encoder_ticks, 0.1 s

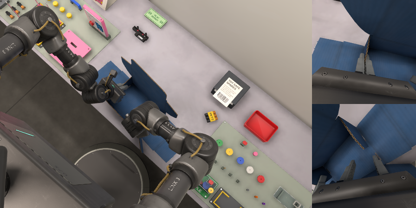R joints 55 8 -107 90 -60 -49 24, 393 -36 38, 26 6 -96, -59 -78 -20, 52. L joints 63 19 -134 97 -6 -62 -50, 465 136 41, 60 -9 -79, -15 -99 0, 2. Torso joints 932. Base. Camera 244 -231 1222, 20 17 -97, 62 -79 -1
2668,2137,835,3077,1368,1489,2317,52,2762,2268,527,3155,1980,1341,1476,2,932,0,0,2048

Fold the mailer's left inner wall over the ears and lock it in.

2704,2113,728,3095,1359,1440,2177,52,2755,2271,543,3138,1954,1367,1482,0,931,0,0,2048
